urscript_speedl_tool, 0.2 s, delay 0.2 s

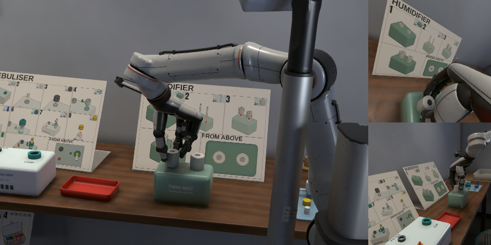R -8 549 1419, 0 100 1, 69 -1 72, 35, tips 18 35 176, 33 91 178, 8 92 178, -14 61 80, -31 59 72. Camera 688, 1 31 95, 100 -5 0

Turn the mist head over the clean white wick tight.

speedl(in_tool([-0.003, -0.008, -0.028, 0.00, 0.00, -0.79]), a=5)
rq_move(168)
set_thumb([0.004, 0.019, 0.000])
set_index([0.000, 0.000, 0.000])
set_middle([0.005, -0.005, 0.003])
set_ring([0.000, -0.016, 0.037])
set_little([0.003, -0.006, 0.020])
